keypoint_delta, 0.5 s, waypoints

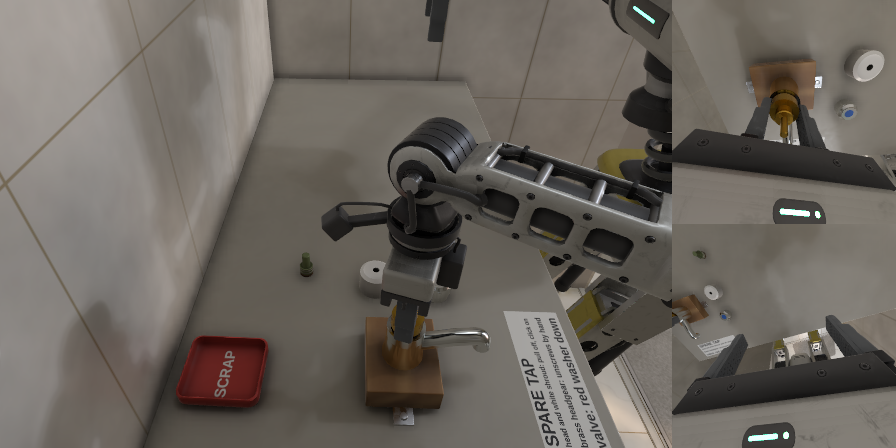R 146 203 712, 0 100 0, 12 0 99, 110. L 84 419 332, 1 100 0, 34 0 94, 36. Base. Camera 526, 0 64 76, 100 0 0

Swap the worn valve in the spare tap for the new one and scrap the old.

R500500500 L499500499489499516510500486
